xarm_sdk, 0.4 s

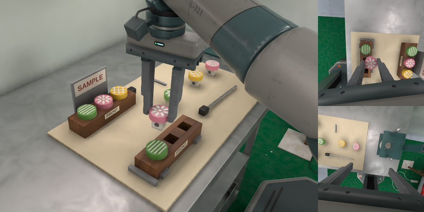R 436 71 244, 0 0 -100, 0 -100 0, 128. L 424 562 118, 1 1 -100, 98 20 1, 42. Base. Camera 158 953 464, 46 -67 -58, -81 -59 4
right.set_servo_cartesian([436.3, 71.5, 244.4, 179.9, 0.2, 0.0])
right.set_gripper_position(850)
left.set_servo_cartesian([423.8, 562.4, 118.0, 179.3, -0.4, 101.3])
left.set_gripper_position(281)
base.move(0.0, 0.0, 0.0)

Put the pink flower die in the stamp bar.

right.set_servo_cartesian([436.4, 71.4, 244.3, 179.9, 0.1, 0.0])
left.set_servo_cartesian([401.1, 546.9, 99.7, 180.0, -0.4, 90.1])
left.set_gripper_position(215)
